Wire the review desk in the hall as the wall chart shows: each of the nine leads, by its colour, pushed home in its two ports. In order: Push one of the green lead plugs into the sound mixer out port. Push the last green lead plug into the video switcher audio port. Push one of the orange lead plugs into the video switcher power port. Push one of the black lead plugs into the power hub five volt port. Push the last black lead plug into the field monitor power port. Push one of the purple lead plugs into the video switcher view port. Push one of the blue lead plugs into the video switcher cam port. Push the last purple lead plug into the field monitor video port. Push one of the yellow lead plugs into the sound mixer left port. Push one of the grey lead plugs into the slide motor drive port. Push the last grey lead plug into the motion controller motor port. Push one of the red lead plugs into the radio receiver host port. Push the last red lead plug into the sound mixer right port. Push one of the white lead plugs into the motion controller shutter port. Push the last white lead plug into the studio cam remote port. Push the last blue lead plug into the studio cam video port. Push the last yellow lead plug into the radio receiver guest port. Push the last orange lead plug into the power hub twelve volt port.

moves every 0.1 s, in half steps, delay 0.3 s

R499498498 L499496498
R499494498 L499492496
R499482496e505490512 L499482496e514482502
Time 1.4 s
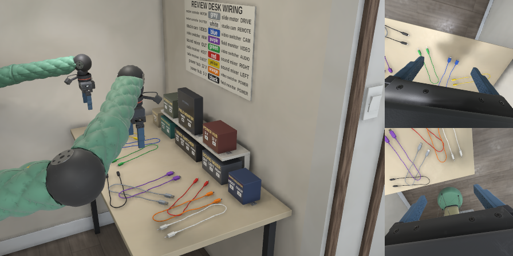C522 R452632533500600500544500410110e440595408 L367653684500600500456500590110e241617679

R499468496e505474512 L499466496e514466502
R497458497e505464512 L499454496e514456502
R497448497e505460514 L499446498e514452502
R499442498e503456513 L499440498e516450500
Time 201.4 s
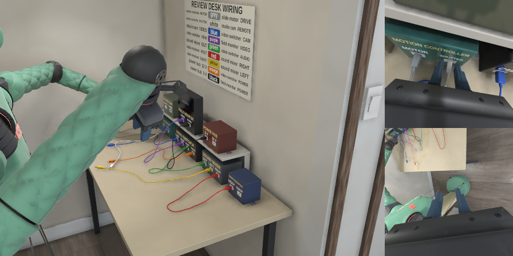C522 R470590451484585550551550431030e399613355 L458712742564570532545500411025e310618725

L436438446495530511500e443450504
Re510496503 L435440433493544517500e444446500
L447460436495550519500e466458497
L460476442497552520500
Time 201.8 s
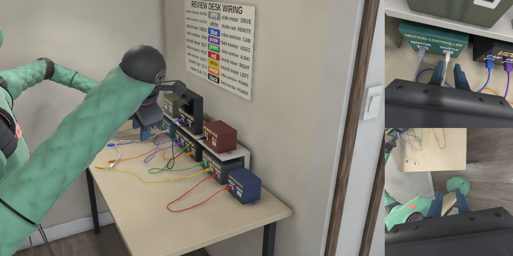C522 R470589451485585550551550431030e399613354 L449703736564572527538501407025e300613726

L464486443497556520500
L461492438499560518500
L457496435502566517500
L451498427503574513500
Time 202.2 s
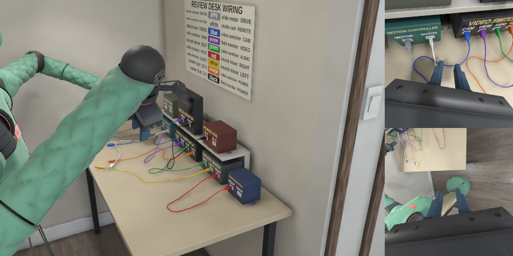C522 R470590451485585550551550431030e399613355 L438695722558581502501501400025e289604726

L446498422502578509500e502504501
L443498419501580504500e502500501
L443498419498580499500
L443504421491580495500
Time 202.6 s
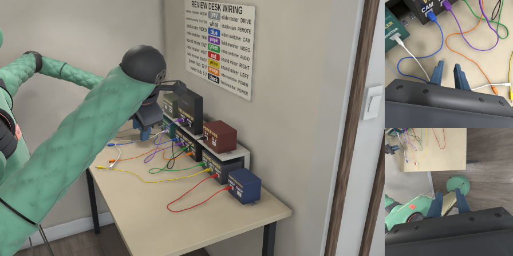C522 R470590451484585550551550431030e399613355 L429695707543587477452501412025e286604725

L443512421485578496500
L442522422481578495500
L441530424476578496500e547518504
L444536431473570499500e559516503
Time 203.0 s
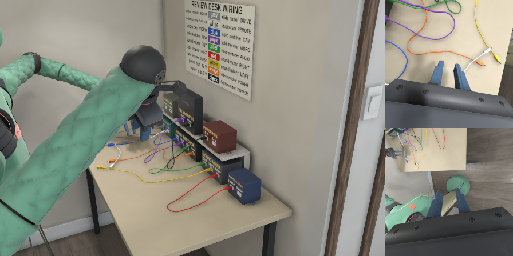C522 R470590451485585550551550431030e399613355 L416696689524586454411500455025e285606725

L451534442477560502500
L464526457483544502500
L476516473487528501500
L485506486493514502500
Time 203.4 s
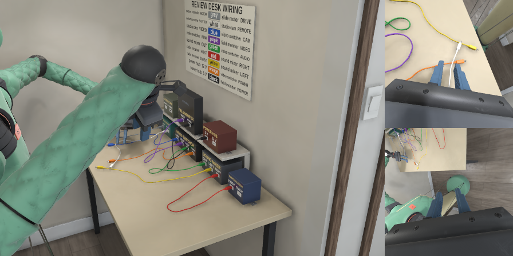C522 R470590451484585550551550431030e399613355 L405703674495576435400500508025e292610726

hold
hold
hold
L495508486
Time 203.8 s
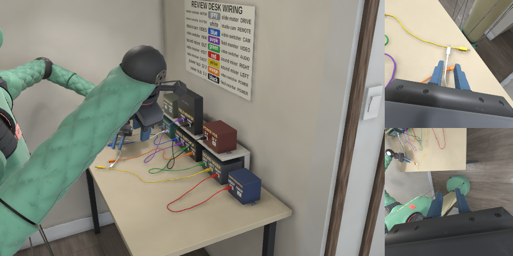C522 R470590451484585550551550431030e399613355 L400706668481571432403500526025e298613726

L490518466
L484530444500498500500
L481540431501496498500
L485542440e525516498
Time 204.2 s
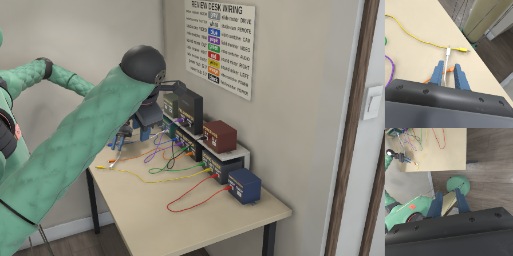C522 R470590451485585550551550431030e399613355 L400708666481571432403499526025e299613726

L488540460500498500500e527510499
L495526480
L496516493
L496506499
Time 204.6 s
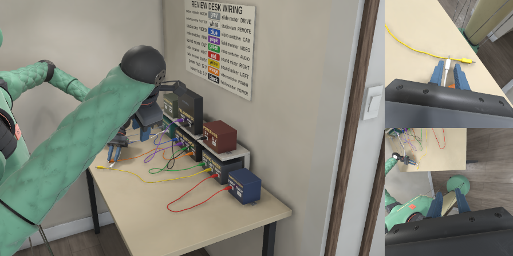C522 R470590451485585550551550431030e399613355 L397716653483571432403500524025e301616726

hold
hold
L498498501498500499475
hold
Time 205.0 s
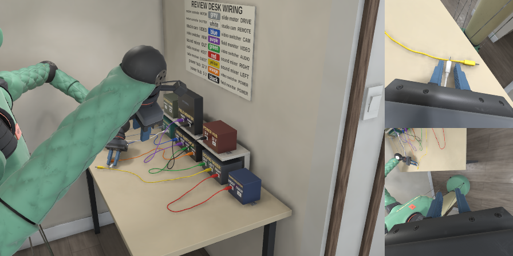C522 R470590451484585550551550431030e399612355 L397720651483571432403499524025e303618726

hold
hold
hold
hold
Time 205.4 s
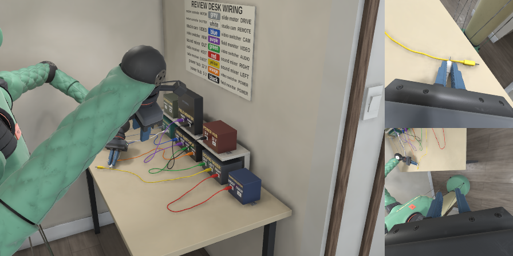C522 R470590451485585550551550431030e399612355 L397720651483570431403500524011e303618726

L496486501500500500508
L492476506
L482480514
L472490519
L477508517
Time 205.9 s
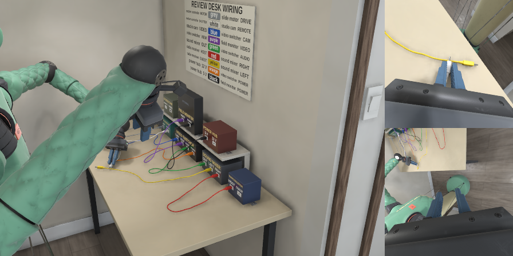C522 R470590451484585550551550431030e399612355 L396718651483570431403500524011e302618726

L487522511
L495524505
L498516501
L498508499502500499508
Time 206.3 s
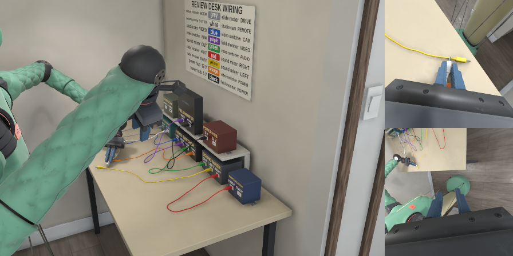C522 R469589451485585550551550431030e399612355 L392718654483570431403500524011e297617726

hold
hold
hold
hold
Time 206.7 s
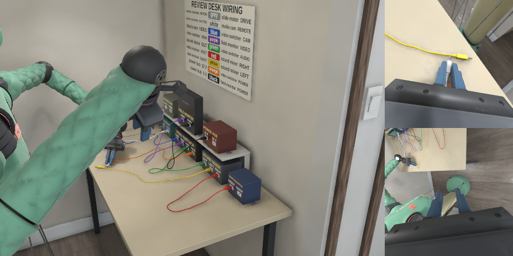C522 R470590451484585550551550431030e399612355 L392721655483571431403500524012e297618726

hold
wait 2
L498488501500498500490
L501470504502494501500
L509444515504484499500e475472502
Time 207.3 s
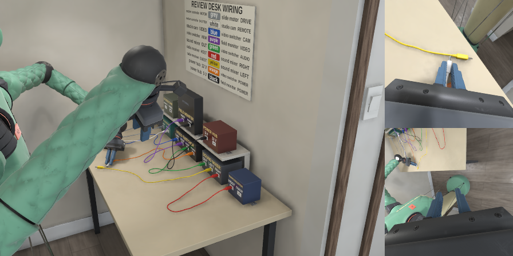C522 R470590451484585550551550431030e399612355 L392721655483571432403500524012e297618726

L518420526509470498500
L527402540513456497500
L532392550517444498500
L536392557520438503500
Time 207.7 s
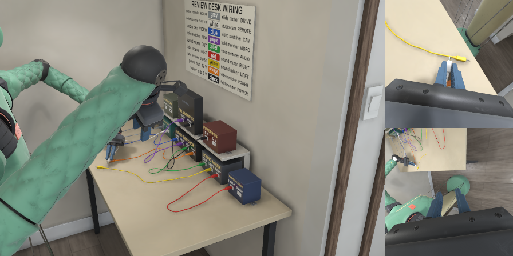C522 R470590451484585550551550431030e399612355 L394713657489573432401499515011e293615726

L539392562519434505500
L540394567519432507500e461472492
L540404569516434508500e476472496
L545422578512434507500
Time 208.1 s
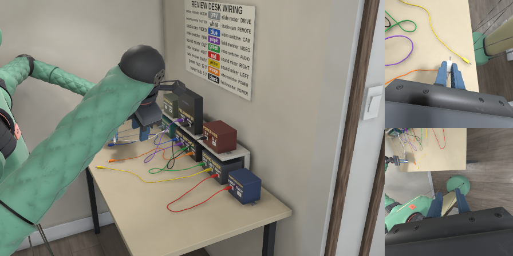C522 R469589451485585550551550431030e399612354 L402690668516582444404499472011e276608724

L551444590509434506500
L556466602505432505500
L561484612502432501500
L564496616501434496500e540488506
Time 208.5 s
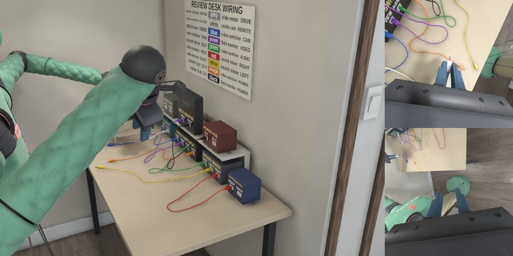C522 R470590451484585550551550431030e399612355 L411671685533588466430500429011e269603723

L564500618499432489500e536484505
L565498621499432481500
L567500621500432475500
L564502616503436472500
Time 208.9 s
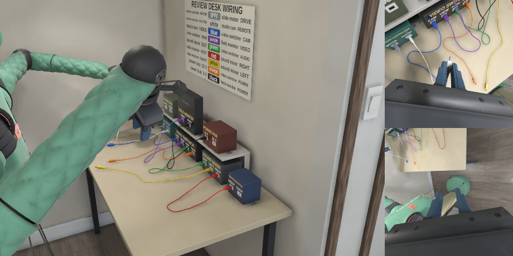C522 R470590451484585550551550431030e399612355 L425668709545588487474499404011e274601724

L560506609508440471500
L553518595509450475500e554506506
L544530570507464481500e559508505
L530538541505480491500e553510504
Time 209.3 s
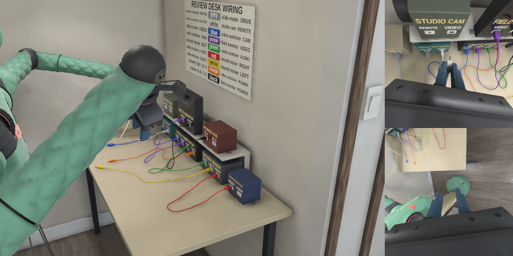C522 R470589451485585550551550431030e399613355 L440668736561578514523500403011e281600725

L521542522503492497500e549510503
L511534511
L505520503
L499508502
